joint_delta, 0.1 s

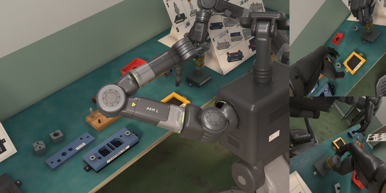R joints 99 33 -67 84 122 -97 -62, 476 -104 152, 0 0 -100, -51 86 0, 33, tips 15 23 124, 24 71 125, 6 71 125, -10 40 62, -21 39 56. L joints 119 49 -70 138 -92 98 -100, 366 135 192, 0 1 -100, -99 15 0, 55, tips 15 -12 125, 24 -82 126, 6 -82 125, -10 -40 66, -21 -39 60. Torso joints 180. Base. Camera -557 860 1108, 64 -41 -65, -57 -82 -5

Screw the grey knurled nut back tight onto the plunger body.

R500500500500500500500485t504534488i497480494m499484494r500500497l500500498 L500500500500500500500501t500500500i500501500m500500500r500500500l500500500 B500500500
